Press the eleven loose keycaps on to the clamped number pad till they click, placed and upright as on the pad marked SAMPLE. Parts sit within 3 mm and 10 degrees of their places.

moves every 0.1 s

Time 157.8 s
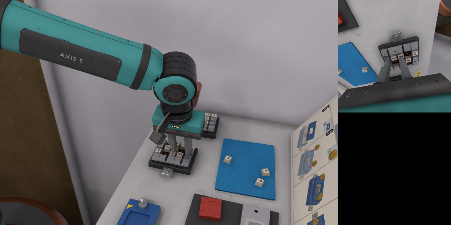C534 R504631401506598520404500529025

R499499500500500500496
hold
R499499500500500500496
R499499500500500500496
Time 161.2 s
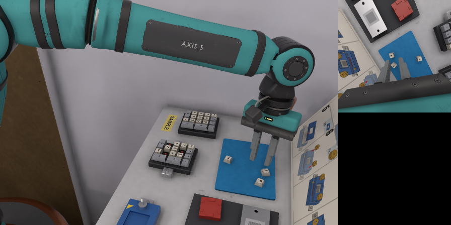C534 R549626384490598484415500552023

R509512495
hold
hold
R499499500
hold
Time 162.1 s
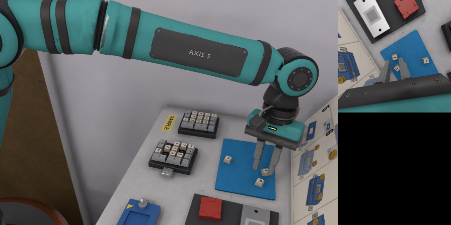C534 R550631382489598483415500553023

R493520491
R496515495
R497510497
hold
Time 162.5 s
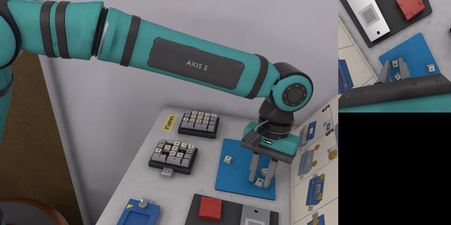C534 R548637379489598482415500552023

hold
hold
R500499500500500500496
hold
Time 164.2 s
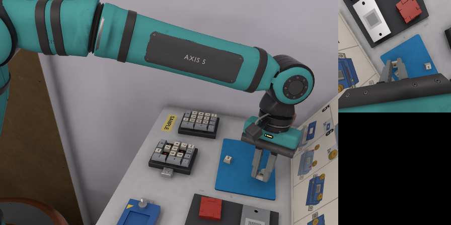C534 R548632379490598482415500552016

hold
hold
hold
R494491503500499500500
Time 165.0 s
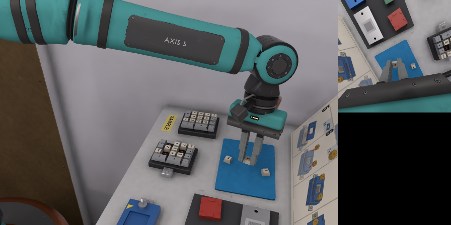C534 R538623384491598482412500547015

R441491531500490500500
R437496532500490501500
R437500532501489501500
R442504529501490501500
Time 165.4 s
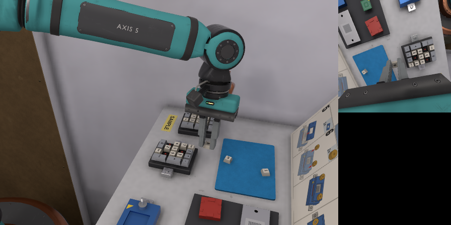C534 R516622395493598480406500534015

R450508525501492500500
R465513518501495500500
R479516511501497500500
R491513505
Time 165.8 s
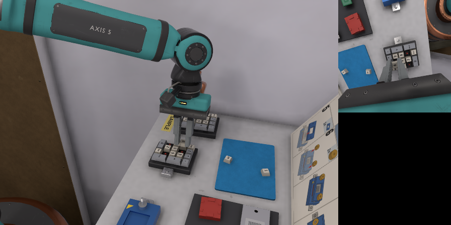C534 R504627401494598480404500528015

R497506501500499500500
hold
hold
hold
R499505500
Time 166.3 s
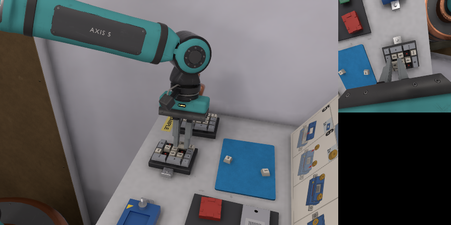C534 R504628401494598480404500528015

R498511500
R498512499
R499507499
hold
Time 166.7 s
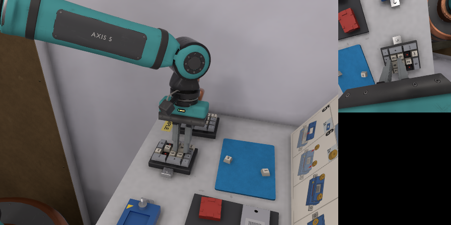C534 R504632401494598480404500528015

R499500500500500500515
R499499500500500500504
R499498500500500500496
R499497499500500500496
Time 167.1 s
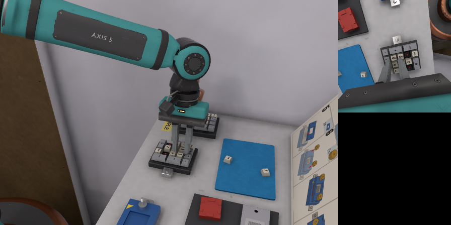C534 R504632401494598480404500528022

R499496498500500500496
R499497498500500500496
R499497499500500500496
R499498499500500500496
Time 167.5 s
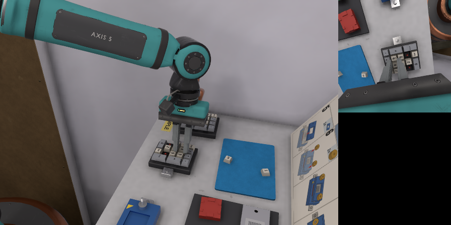C534 R504631401494598480404500528014

R499499500500500500496
R499499500500500500497
R499499500500500500497
hold
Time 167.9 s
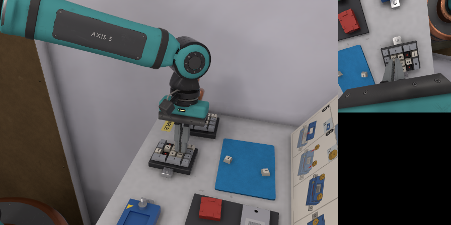C534 R504631401494598480404500528005

R499499499500500500497
hold
hold
R499500500
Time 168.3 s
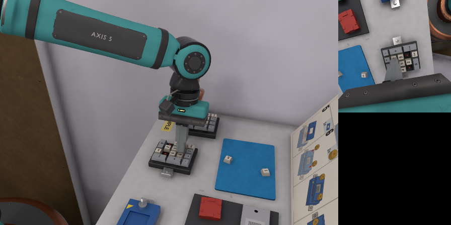C534 R504631401494598480404500528000

R499502500
R500503500
R500503499
hold
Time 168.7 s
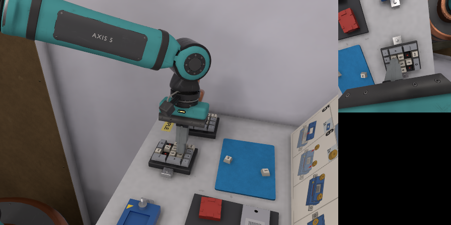C534 R504632401494598480404500528000

R499501499
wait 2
R499500499
R500497499
R502488499500499500500
R508479498500498500523
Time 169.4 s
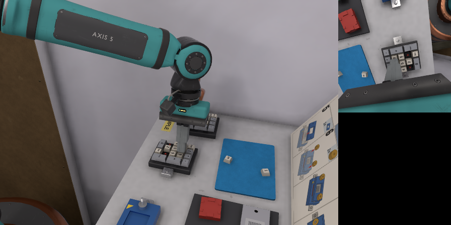C534 R504631401494598480404500527000

R523473495500495499500
R540474491500492500500
R558482488500489500500
R568489486500486500500
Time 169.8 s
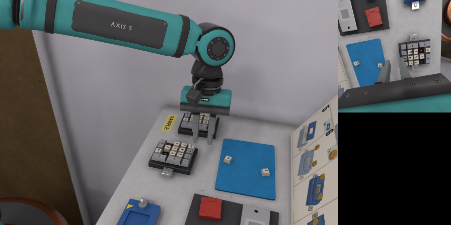C534 R520623398496598480401500517023

R573496485500485500500
R573499485500485499500
R568504485500487499500
R558508487500488499500
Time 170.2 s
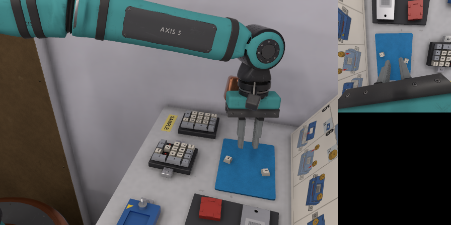C534 R545623394500598480400499499023

R541514491499492499500
R524517494499495499500
R510512498
R503505499
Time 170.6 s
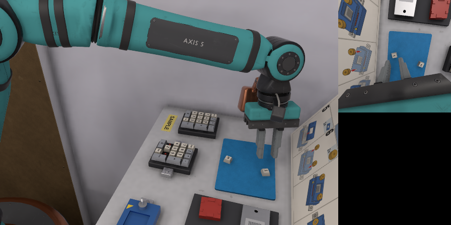C534 R554628392501598479400500493023

hold
hold
R499507493
R500515488500501500500
R500521485
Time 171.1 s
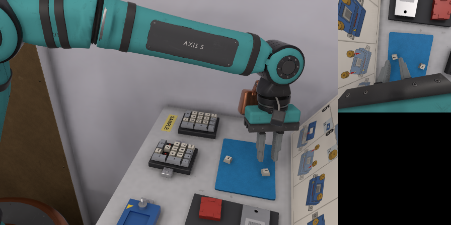C534 R554631390501598479400500493023

R500520489
R499515493
R499509497
R499504499
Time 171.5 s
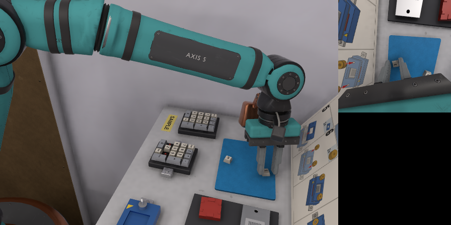C534 R555637387501598479400500494023

hold
hold
R499499500500500500496
hold
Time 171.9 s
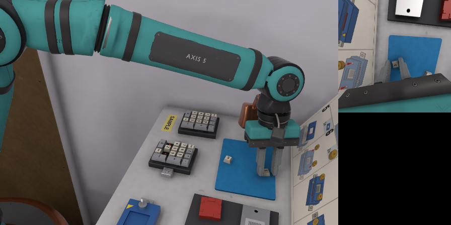C534 R555638387501598479400500494020

R499499500500500500496
R499499499500500500496
R499499499500500500496
hold
R499497500500500500496
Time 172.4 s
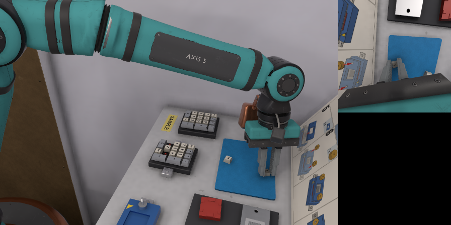C534 R555638387501598479400500494015

R499495500
R499490500
R499485500
R499480500
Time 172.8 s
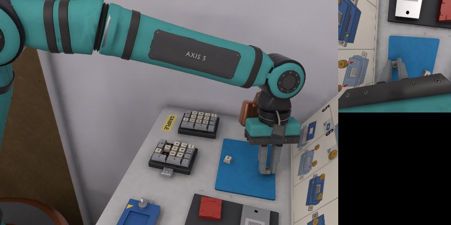C534 R555635387501598479400500494015

R500479499
R500482499
hold
hold
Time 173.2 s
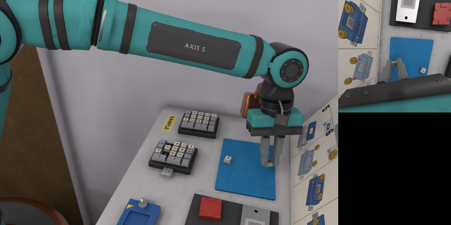C534 R555629387501598479400500494015

R499498500
hold
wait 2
R493492502501501500500
R485485505501503500500
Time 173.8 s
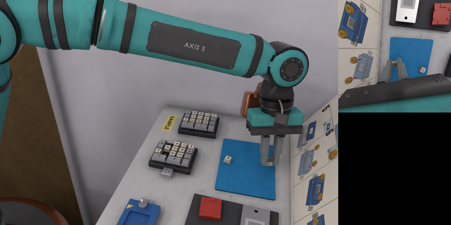C534 R554629387501598479400500494015

R471481510500505500500
R458482515500507500500
R446487520500509500500
R438490524500510500500
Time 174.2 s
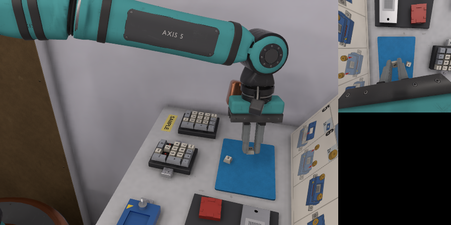C534 R541623392500598479400500502015

R434494525500511500500
R433497525500511500500
R433499525501511501500
R434501525501511501500
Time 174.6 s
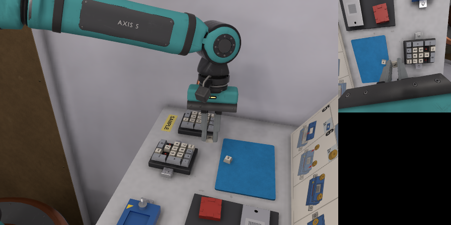C534 R518622401497598479401501516015

R439504522501511501500
R447508519500509500500
R463512514500506500500
R477515509500504501500
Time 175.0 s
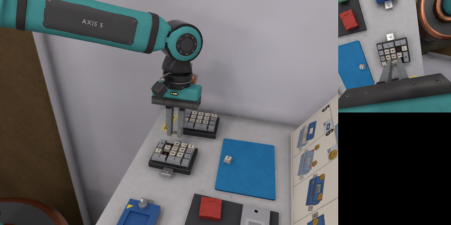C534 R498625407495598479404501527015

R490511504501502501500
hold
hold
R499499499
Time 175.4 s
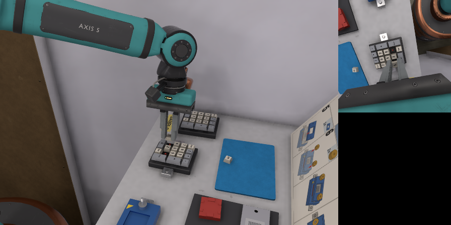C534 R496628409494598480404500528015

hold
hold
hold
R499505500
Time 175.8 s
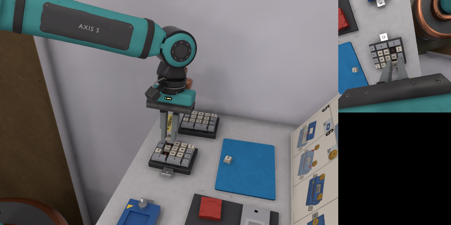C534 R496628408494598480404500528015

R499511500
R499512500
R499508499
hold
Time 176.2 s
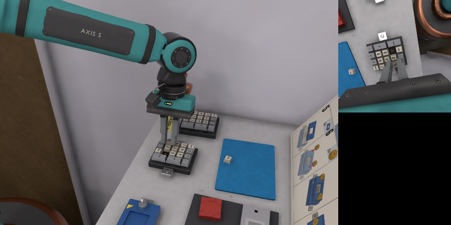C534 R496632408494598480404500528015

R499501499500500500514
R499499500500500500504
hold
hold
hold
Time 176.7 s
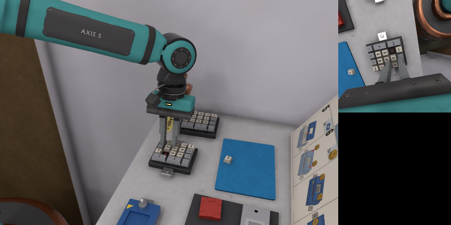C534 R496632409494598480404500528019

R499498499
R499496498500500500496
hold
R499497498500500499496
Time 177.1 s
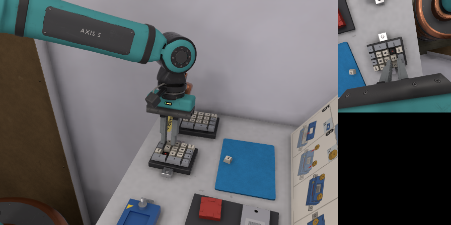C534 R496631408494598480404500528011

hold
R499499499500500500497
R499499500
R499499500500500500497
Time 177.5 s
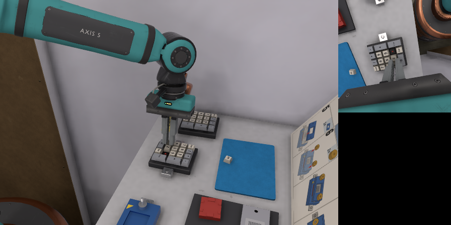C534 R496632408494598480404500528000

hold
hold
R499500500
R499502500
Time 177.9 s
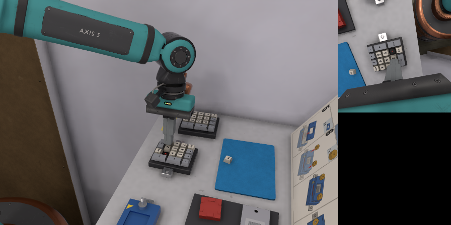C534 R496632408494598480404500528000

R499503499
R500503499
hold
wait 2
R500500500
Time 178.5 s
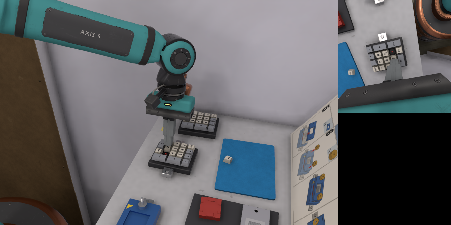C534 R496632408494598480404500528000

R500497500
R501490499
R504481498500501500523
R515474496500503500500
